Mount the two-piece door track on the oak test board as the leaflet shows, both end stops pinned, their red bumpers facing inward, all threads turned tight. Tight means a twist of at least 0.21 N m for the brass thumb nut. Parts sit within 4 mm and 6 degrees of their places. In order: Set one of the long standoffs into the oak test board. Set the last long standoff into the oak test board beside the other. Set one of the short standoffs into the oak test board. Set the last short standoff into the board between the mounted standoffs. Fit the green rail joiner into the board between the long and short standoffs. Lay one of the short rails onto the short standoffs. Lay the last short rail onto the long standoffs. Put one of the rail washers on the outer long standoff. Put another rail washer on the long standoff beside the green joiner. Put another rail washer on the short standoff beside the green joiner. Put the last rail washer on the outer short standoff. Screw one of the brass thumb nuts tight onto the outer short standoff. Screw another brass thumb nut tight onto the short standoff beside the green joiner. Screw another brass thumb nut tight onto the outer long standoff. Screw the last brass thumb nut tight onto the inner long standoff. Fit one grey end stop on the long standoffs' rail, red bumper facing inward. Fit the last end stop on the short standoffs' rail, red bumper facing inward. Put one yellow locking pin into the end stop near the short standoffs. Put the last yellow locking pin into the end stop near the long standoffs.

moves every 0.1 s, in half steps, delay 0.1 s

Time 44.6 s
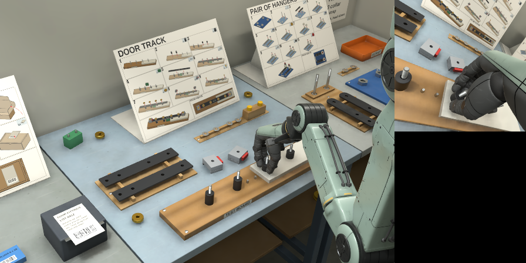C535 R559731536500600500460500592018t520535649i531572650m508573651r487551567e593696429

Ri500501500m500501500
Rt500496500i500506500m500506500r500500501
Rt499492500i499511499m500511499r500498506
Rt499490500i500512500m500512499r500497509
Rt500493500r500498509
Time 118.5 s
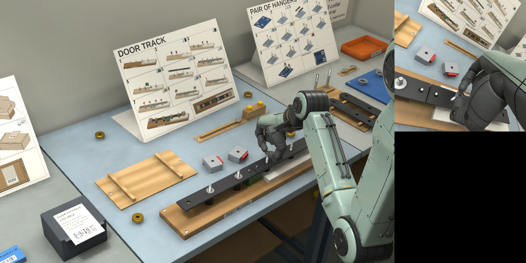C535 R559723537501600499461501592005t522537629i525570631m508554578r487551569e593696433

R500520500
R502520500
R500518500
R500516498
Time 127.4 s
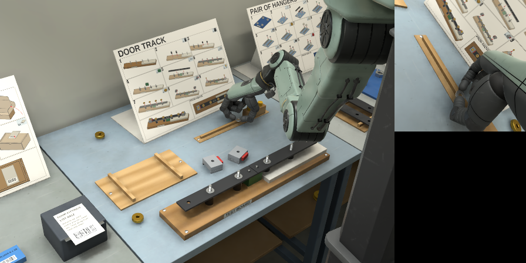C535 R544742608500600500407500537005t522538628i524571631m508553586r487548576e575680515

R500482498m500500496r500500497
R500482498t500502499i500497498m500500496r500501497
R506476489500504500500m500500498
R515468476500508500500r500501499
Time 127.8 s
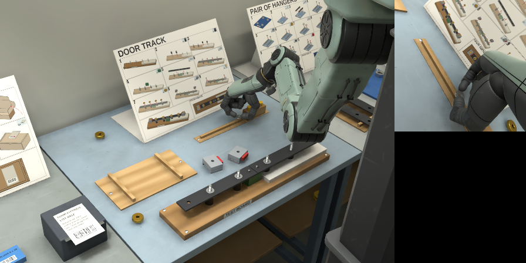C535 R545738607500600500407500537006t522537629i524570631m508553580r487549572e576681513

R529466454500512500500i500498499m500500501r500500501
R538466436500516500500
R545470423498520500500i500497499
R552472416498522500500t501503499r500501500
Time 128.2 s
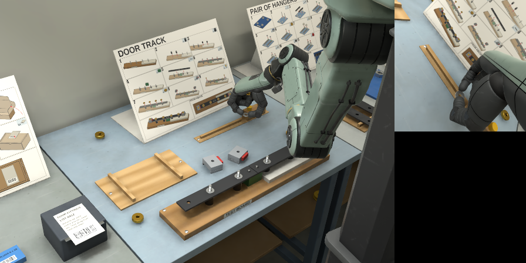C535 R552730596500600501412499547006t522537629i524570631m508553581r487549572e578688499

R555474410498524500500i501496498m500500499r500501499
R558474405498526500500t501504499m500501498r500501498
R559476401498526500500r500501498
R561476401498526500500t500504498m500501498r500500498
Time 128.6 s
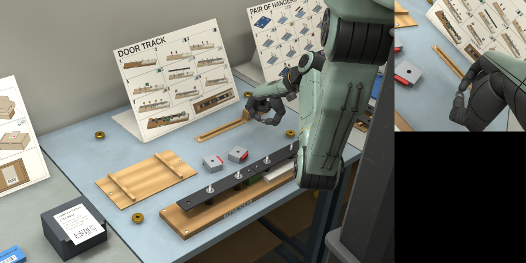C535 R566723573500600501424499565006t523537629i524570631m508553579r487551571e579695477

R558480407496526499500
R552488416496524499500
R541498434498518500500
R526508456498510498500
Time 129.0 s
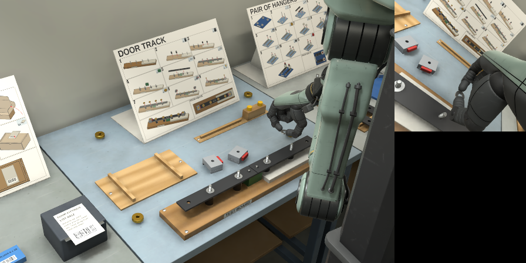C535 R576720557499600501435499576006t523537629i524570631m508554578r487550570e576696459

R514512478498506498500
R505508493t500503499
R500504500498500500500t500502499i500498499m500499501r500500501
R500502500m500499502r500500502
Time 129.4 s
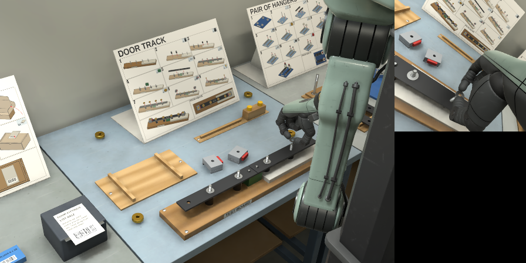C535 R579722552500600501438499579006t523537629i524570631m508554578r487550570e575696456

R500500500m500499503
R500502500r500499502
R500510500
R500516500
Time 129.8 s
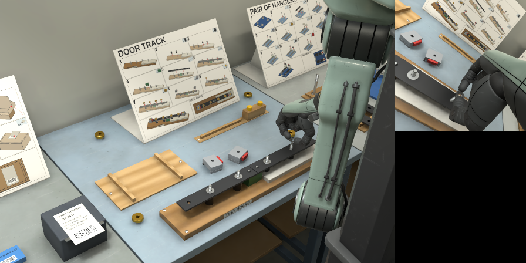C535 R579722552500600500438500579005t523537629i524570631m508553581r487550572e575696456

R500518500
R500518500
R500520500
R500520500
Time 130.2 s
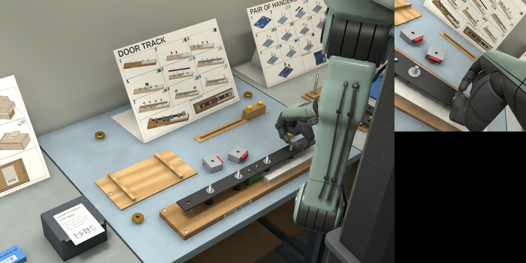C535 R579726552500600500438500579005t523537629i524570631m508553581r487549572e574696455

R500516500
R500510500
hold
hold
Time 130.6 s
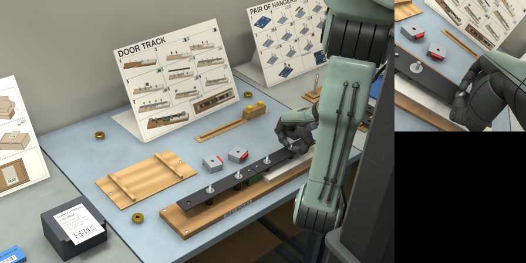C535 R579729552500600500438500579005t523537629i524570631m508553581r487549572e574696454

hold
Rt500501500i500499500
Rt500501500i500499500
Rt500499500i500501500
hold
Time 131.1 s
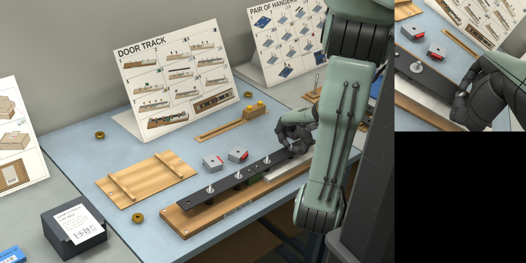C535 R579729552500600500438500579006t523537629i524571631m508553581r487549572e574696454

Rt500498500i500502500
Rt500497500i500504500m500500501r500500501
Rt500494500i499508499m500500505r500499504
Rt500493501i499509499m500500506r500499505
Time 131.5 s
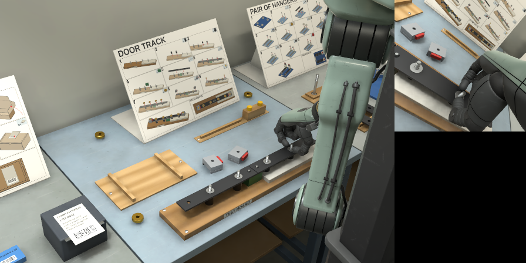C535 R579729552500600500438500579011t523534629i524575631m508553583r487549574e574696454

Rt500496500m500500506r500499505
Rt499499500
Rm500500502r500500502
Rt500501500
Rm500500501r500500501
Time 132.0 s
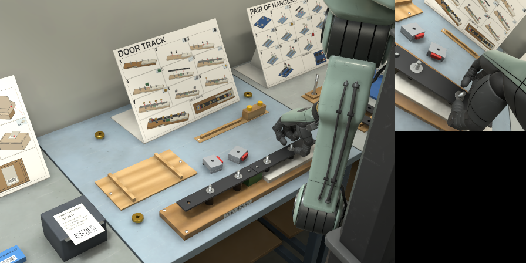C535 R579729552500600500438500579018t523530629i523582630m508552589r487548579e574696454

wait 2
R500490500
R500478500
R500464500
R500456500
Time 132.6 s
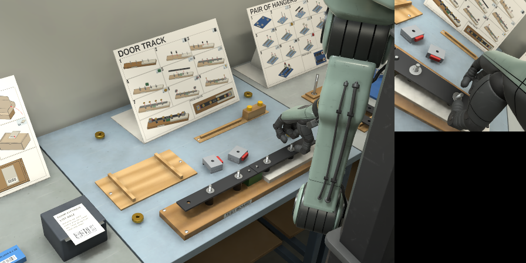C535 R579725552500600500438500579018t523530629i523582630m508552589r487548579e574696455

R500462500
R500474500
R500486500
hold
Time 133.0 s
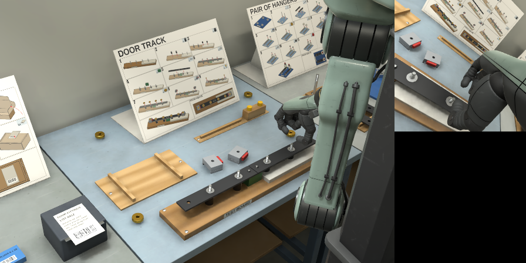C535 R579718552500600500438500579018t523530629i523582630m508552589r487548579e575696457

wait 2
Rt500500501i500502503m500500501
Rt500493510i499511513m499501514
Rt501479518i501527519m498512537
Rt501465518i504536515m499546555
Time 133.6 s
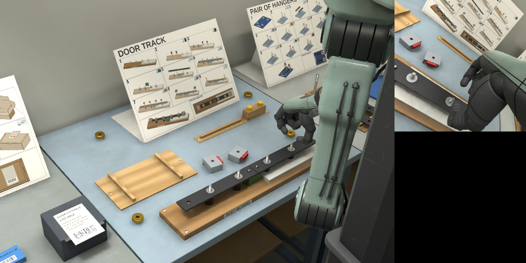C535 R579718552500600500438500579032t523523639i522594644m507553605r487548579e575696458

Rt499466510i507530506m501569545
Rt497478501i507515500m502552522
Rt496490498i505506499m502530502
Rt497495499m501513499
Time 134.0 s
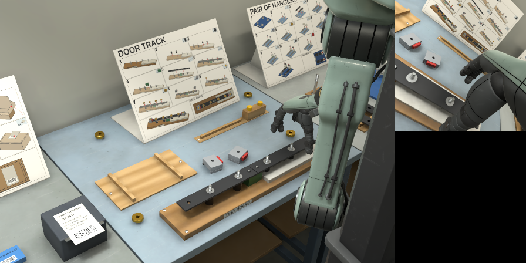C535 R579719552500600500438500579112t521489648i530624649m508617650r487548579e575696458

Rm500509500
Rt500501501i500497501m500499501
R499492508t500509501i500494501m500491500
R496484520500504500500t500512501i500491501m500488500
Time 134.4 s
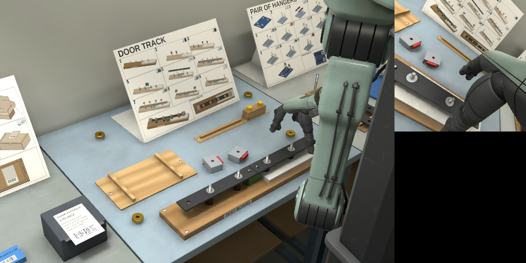C535 R579718553500600500438500579114t519489648i531623650m508621650r487548579e576696458

R490482545498508500500t500512501i500490500m500489500
R483486572498514500500i500490499m500489500
R480492596500518500500t500505499i500490500m500489500
R477500612502520500500t500503498i500490500m500489500
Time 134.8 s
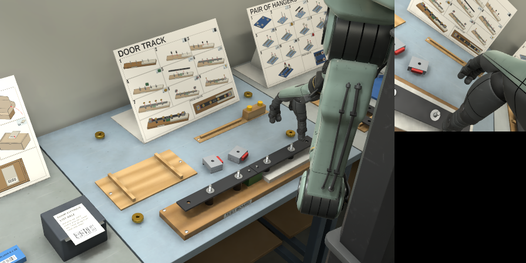C535 R575715567500600499446501584087t519502650i531609650m508606650r487548579e578696471

R474504617502522500500t500506499i500489500m500489500
R472506619502524500500t500508500i500489500m500489500
R474506619502524500500t500510500i500489500m500489500
R474508617502522498500t500511500i500489500m500495500
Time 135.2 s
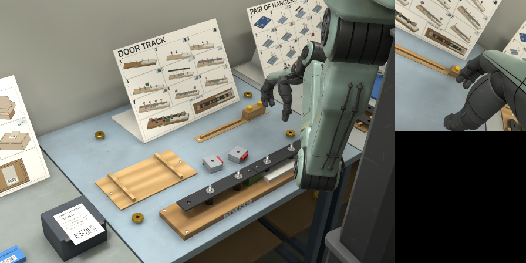C535 R570716593500600498462502592065t519510649i531596650m508593650r487548579e579692490

R474508617504522499500t500511500i500495500m500495500
R474508617504522501500t500510500i500495500m500497500
R475506615504522501500t501500500i500498500m500498500
R475506613504522499500t500503499i500495499m500496499r500500498
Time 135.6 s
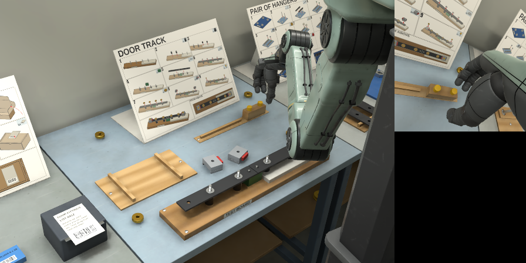C535 R564718619500600498477502597048t519521649i531588650m508588650r487548579e576683509

R477510605502522498500t500501500i500498500m500499500r500500501
R481516592502518498500t500505500r500500501
R483518582504516499500t500501500r500500501
R486526567504514501500t500505500i500498500m500498500r500500498
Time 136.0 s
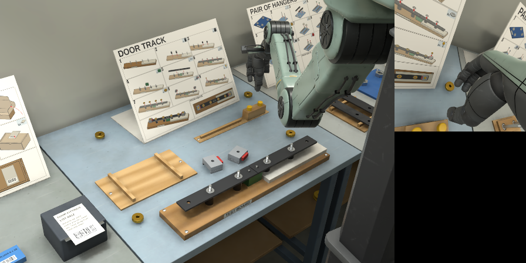C535 R559721640500600498491502600044t520523649i531586650m508586650r487548580e572671526

R491536549504510501500t500502500i500501500m500501500r499500500
R493546539502508500500t500504500i500499500m500499500r500500499
R494544531502506498500t499500500i500501500m500501500r500500501
R497540518
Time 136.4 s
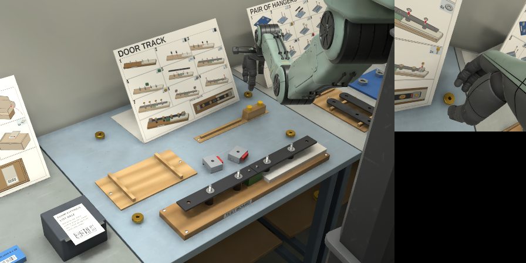C535 R557730650500600498498502600040t520527649i531586650m508586650r487548579e569662535

R499532504502502500500t500499500
hold
R502502500
hold
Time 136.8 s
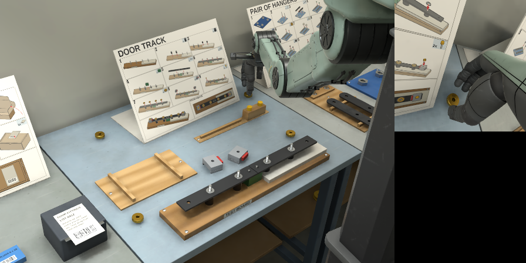C535 R557734650500600499499501600042t520526649i531586650m508586650r487548580e569661536

hold
R502510500
R502518498502500498500
R502520498
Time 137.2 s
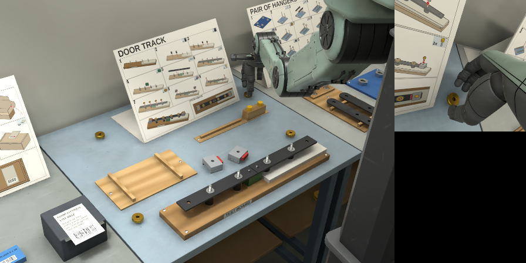C535 R557736651500600500499500600042t520526649i531586650m508586650r487548580e569661536

R500520498
R500516500
R500514502
hold
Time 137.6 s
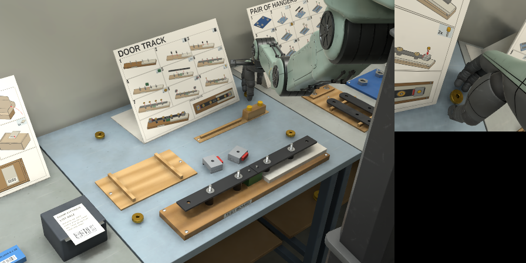C535 R557740651501600500499500600042t520526649i531586650m508586650r487548580e569660538

hold
hold
Rt500502500i500498500m500499500
Rt500505500i500495500m500495500
Ri500495500
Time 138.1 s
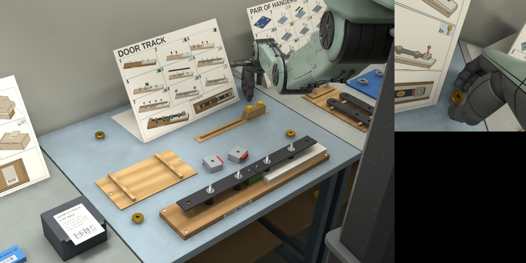C535 R557740651501600500499500600039t520527649i531585650m508585650r487548580e569659538

Rt500504500i500495500m500495500
Rt500504500i500495500m500495500
Rt500504500i500495500m500495500
Rt500504500i500495500m500495500
